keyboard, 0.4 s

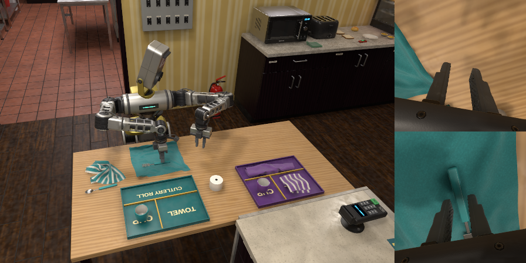R -151 1143 1315, 2 100 -7, 29 -7 -95, 22. L 62 1072 1359, 0 100 0, 95 0 -31, 28. Base. Camera 1178, 2 58 81, 100 -4 0

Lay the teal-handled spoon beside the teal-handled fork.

R> a33 r23 s26 q1
